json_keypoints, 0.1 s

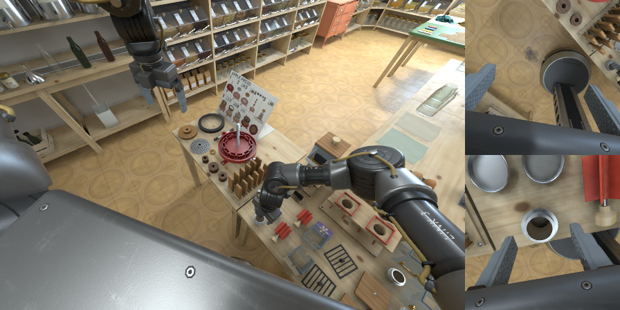R 389 -21 88, 0 -1 -100, -53 -85 0, 66. L 471 362 508, 0 0 -100, 0 -100 0, 110. Base. Camera 121 25 831, 57 20 -80, 33 -94 0
{"right": {"points": [389.0, -20.5, 207.8, 412.0, 15.0, 87.6, 366.4, -57.6, 88.0]}, "left": {"points": [471.5, 362.1, 628.5, 471.5, 297.0, 508.5, 471.4, 427.0, 508.4]}, "base": [0.0, 0.0, 0.000]}

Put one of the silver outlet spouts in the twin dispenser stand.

{"right": {"points": [386.4, -13.9, 197.9, 409.8, 22.0, 77.9, 364.2, -50.6, 77.9]}, "left": {"points": [471.5, 361.5, 628.5, 471.5, 296.4, 508.5, 471.4, 426.4, 508.5]}}
